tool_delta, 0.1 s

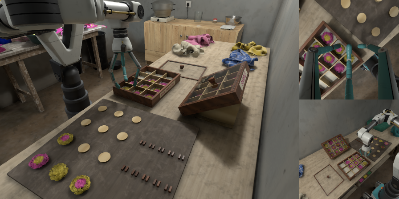R -113 393 711, 4 99 -16, -96 8 28, 61, tips 0 -40 200, 34 20 200, 27 -15 166. Base. Camera 472, -1 56 83, 100 1 0

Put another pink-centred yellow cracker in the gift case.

R565526505494492499499t500500500i499500500m500500500
